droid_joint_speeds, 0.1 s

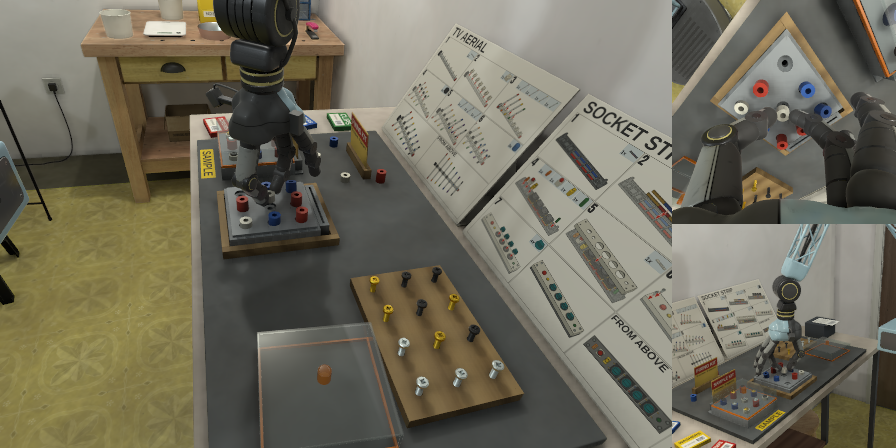R joints -33 31 11 124 -13 23 5, 460 369 87, 3 4 -100, 64 76 5, 15, tips 0 -21 175, 30 95 176, 0 17 178, -30 95 176. Torso joints 566. Camera 434 -233 483, 19 77 -61, 98 -18 7

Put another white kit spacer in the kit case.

[-0.01, 0.05, -0.02, -0.02, -0.01, -0.03, 0.01, 1.00, 0.000, 0.000, 0.000, 0.000, 0.000, 0.000, 0.000, 0.000, 0.000, 0.000, 0.000, 0.000, 0.000]
